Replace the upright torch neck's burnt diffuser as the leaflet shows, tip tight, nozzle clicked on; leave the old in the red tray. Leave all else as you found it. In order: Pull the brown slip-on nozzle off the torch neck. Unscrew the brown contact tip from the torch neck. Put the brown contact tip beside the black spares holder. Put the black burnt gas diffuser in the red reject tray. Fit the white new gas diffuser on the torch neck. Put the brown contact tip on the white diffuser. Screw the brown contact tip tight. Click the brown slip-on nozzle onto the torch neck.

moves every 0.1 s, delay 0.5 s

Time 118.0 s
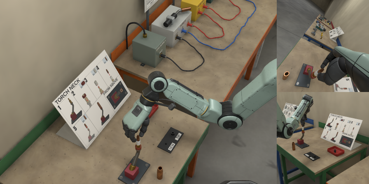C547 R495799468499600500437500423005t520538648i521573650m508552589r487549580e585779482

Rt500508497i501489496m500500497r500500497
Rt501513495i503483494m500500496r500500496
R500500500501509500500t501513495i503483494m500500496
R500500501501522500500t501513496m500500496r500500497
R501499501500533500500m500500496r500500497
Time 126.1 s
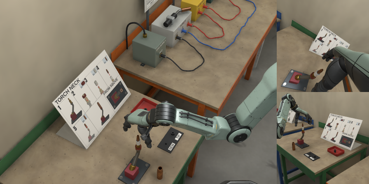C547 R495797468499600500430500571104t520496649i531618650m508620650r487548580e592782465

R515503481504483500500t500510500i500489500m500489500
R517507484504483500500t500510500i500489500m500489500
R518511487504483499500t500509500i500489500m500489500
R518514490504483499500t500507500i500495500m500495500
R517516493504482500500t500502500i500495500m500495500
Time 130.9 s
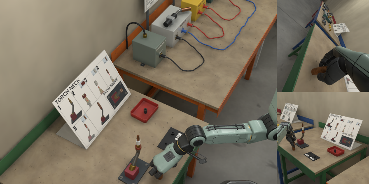C547 R519844453480595525419498442020t520537649i531576650m508575650r487549577e637792474

R500499500t501512497r500501497
R500494500
R500485500r500501497
R500472500500499500500
R499461501500498500500t501513496i499493498m499493497r500501498
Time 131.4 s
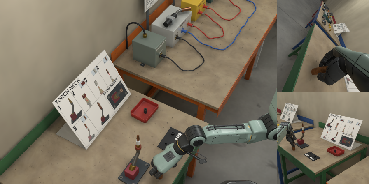C547 R519844453480595525419498442019t520537648i531576650m508573650r487549572e637792474

R497453502500497500500t501515496i499492498
R495448503500496500500r500501499
R492447505500495500500
R489448507500495499500
R486449510500495499500
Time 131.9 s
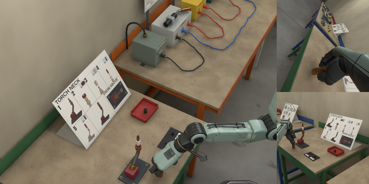C547 R519835453480595525419498441019t520537648i531576650m508573650r487551568e636792474

R483450511500495500500
R479452514500495500500
R476455516500495499500
R474461517500495499500
R473467517500496500500
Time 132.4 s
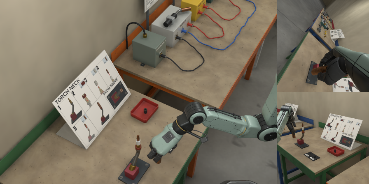C547 R515807455477595523425498434018t520537648i531576650m508573650r487552567e622791473

R476478515500498500500
R481488513500499500500
R489498508
R496503503
R500504500
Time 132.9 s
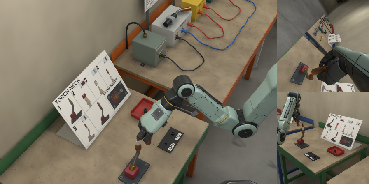C547 R503784463475595520432497427018t520537648i531576650m508573650r487552567e596785476

R500502500
hold
R500500500
Ri498491497
hold
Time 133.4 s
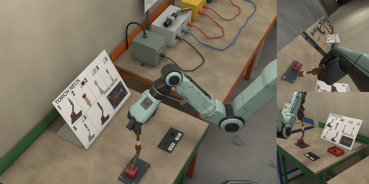C547 R496781468475595520433498426018t520537648i531576650m508573650r487552567e591782477

hold
R500502500499500499500
R499507500498500498500
R499513501498500499500
R500518501
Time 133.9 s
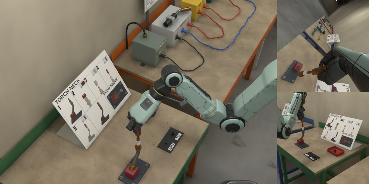C547 R496781468475595520433498426018t520537648i530576650m508573650r487552567e591782477

R501521500499500500500
R501522500
R500522500
R500521500
R501516500
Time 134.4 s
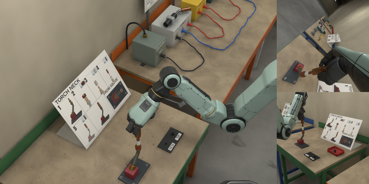C547 R495787468477596517433497426018t520537648i530576650m508573650r487552567e594783478

R501511500
R500505500
hold
hold
Rt501519494i499489496m500492497r500500501
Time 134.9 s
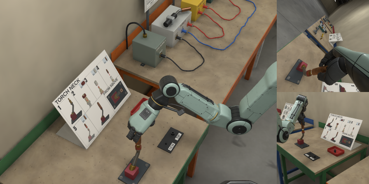C547 R495798468477596517433497426018t520537648i530576650m508573650r487552567e600786477

R500500500t502532488i498482494m500486494r500499502
R501503500t504541482i497478492m499481491r500499501
R501506500t505541481
R500509500i496477491m499481491r500501499
R500511500
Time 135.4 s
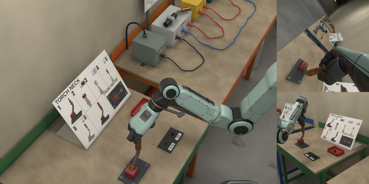C547 R495800468477596517433497426018t519537648i531575650m508573650r487552567e601786477

R500512501t507539482
R501513500
R501515500
R501515500t509539482
R501514500t509539482i496479492m498481490
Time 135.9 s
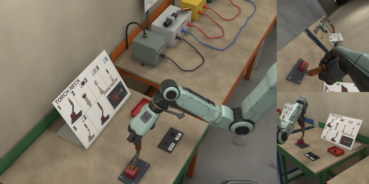C547 R495802468476596517433496426015t517540648i532575650m508572649r487552568e602787477

hold
hold
hold
Rm501486493
R502509499
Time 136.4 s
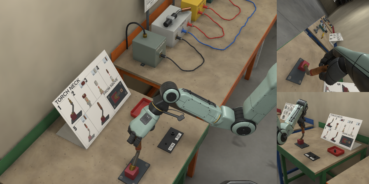C547 R495805468475595516433495426013t514540647i531575650m508570649r487552568e603787477

hold
R502505499
R502502499
R501499498i496476491
R502497498
R502497498
R502497498
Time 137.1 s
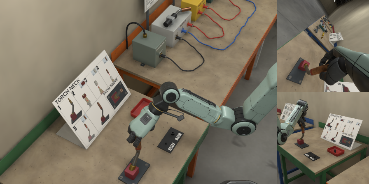C547 R495805468475596516432495427011t514542647i532576650m506567648r487552568e603787477

hold
hold
hold
R502500498
R502504498
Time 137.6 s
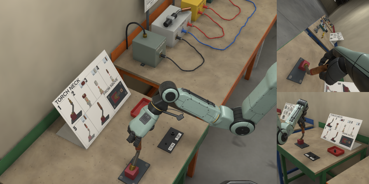C547 R495805468477596517432496426010t515542647i533576650m506566647r487552568e603787477

R502507498
R502511498
R502514498
R502516498i494478492m500487493
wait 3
R501511498
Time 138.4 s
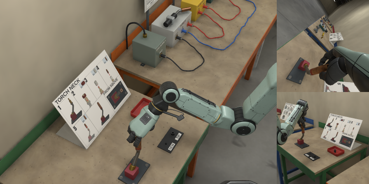C547 R495805468475595516432495427010t514542647i533576650m506566647r487552568e603787477

R501508498
R501504498
R502500498
R502498498
R501497498
R501496498
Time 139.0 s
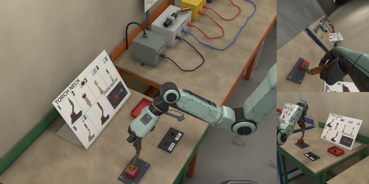C547 R495805468475595516432495427009t513543646i532577650m505566647r487552568e603787477

hold
hold
hold
hold
R502499498
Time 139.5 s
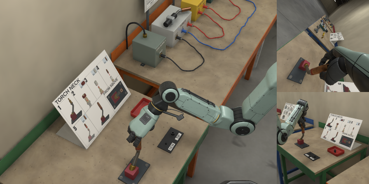C547 R495805468477596517433496426010t514543646i532577650m505566647r487552568e603787477

R502501498t507528489i497482494m501490495
Rt502510497i499494498m501497498
Rt500499500i500501500m499500500
Rm499500500
Ri499501500m500500499
R501501498t501500500m501501500
Rt501498500i500503500m500503500
Rt503492501i500506500m501510501r500498503
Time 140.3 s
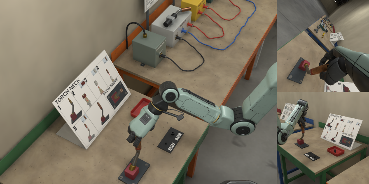C547 R495805468476596517433496426011t514542647i532578650m506567648r487552568e603787477

R501500498t504495501i500502500r500498505
R501495499t504494501i499502499m502512501r500499506
R501489500t503494501i499504499m502510501r500499506
R501480501t502491501i499508500m502509501r500499506
R503471501t501489501i500510501m501509501r500499505
R512467501t501489500i500510500m500510500r500499503
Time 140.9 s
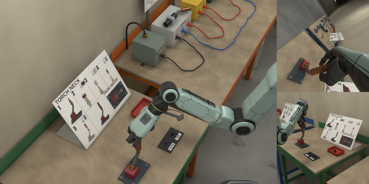C547 R495805468477596517433496426024t515535647i532583651m505574648r487551569e603787477

R521468501t500489500i500510500m500511500
R527470501t500489500i500510500m500511500
R528473501t500489500i500511500m500510500
R524479501t500489500i500511500m500510500
R518484501t500489500i500511500m500511500
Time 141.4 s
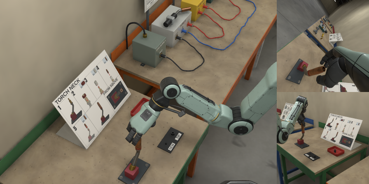C547 R497795468476596517433496426049t519523649i531593650m508590650r487549579e600786477

R512490500t500489500i500510500m500511500
R507494500t500489500i500510500m500511500
R503497500t500489499i500509499m500510500
Rt501491499m500510500
Ri500502499
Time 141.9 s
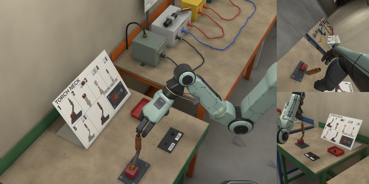C547 R510780469476596517433496426084t519506649i531610650m508607650r487548580e601786478

Rm500503500
Rt500499500
Ri500504499
hold
hold
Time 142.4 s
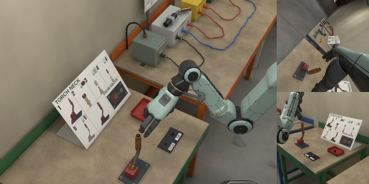C547 R513778469476596517433496426115t519488648i531624649m508624650r487548580e600786478

hold
hold
hold
hold
hold
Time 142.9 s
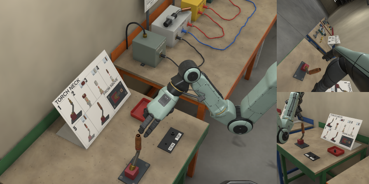C547 R513778469477596517433496426115t520487647i531624650m508626650r487548580e600786478

hold
hold
hold
hold
hold
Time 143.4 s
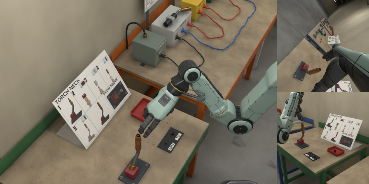C547 R513778469477596517433496426115t520487647i531624650m508626650r487548580e600786478

hold
hold
hold
hold
hold
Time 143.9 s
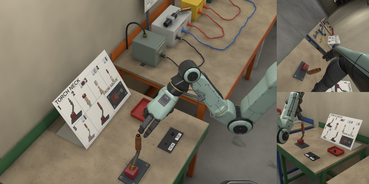C547 R513778469477596517433496426115t520487647i531624650m508626650r487548580e600786478

done
